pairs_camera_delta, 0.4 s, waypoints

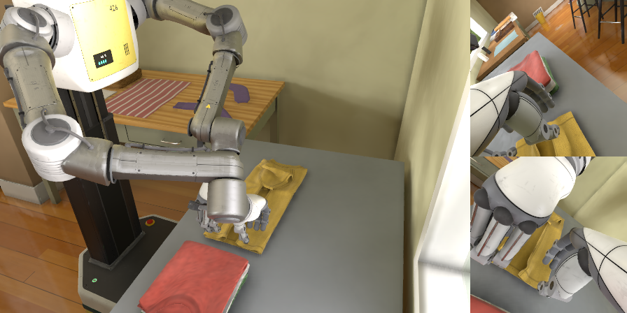R 35 188 903, 9 80 59, 43 -57 70, 31, tips 15 27 134, 25 75 135, 6 75 136, -11 75 131. L -58 166 948, 8 82 57, 41 -54 73, 32, tips 15 -27 134, 25 -75 136, 6 -75 135, -11 -75 132. Base. Camera 700, -5 -85 -53

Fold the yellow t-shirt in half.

R: position x=+1 y=+1 z=+0 rotation rx=+0.0 ry=-0.1 rz=+0.1 grip=+1 thumb thumb_x=+0 thumb_y=+1 thumb_z=+0 index index_x=+0 index_y=+0 index_z=+0 middle middle_x=+0 middle_y=-1 middle_z=+0 ring ring_x=+0 ring_y=+0 ring_z=+0 | L: position x=-4 y=+4 z=-2 rotation rx=-0.1 ry=+0.3 rz=+0.2 grip=+1 thumb thumb_x=+0 thumb_y=+0 thumb_z=+0 index index_x=+0 index_y=+1 index_z=+0 middle middle_x=+0 middle_y=+1 middle_z=+0 ring ring_x=+0 ring_y=+2 ring_z=+0 | base forward=+0 left=+0 turn_left=+0.0
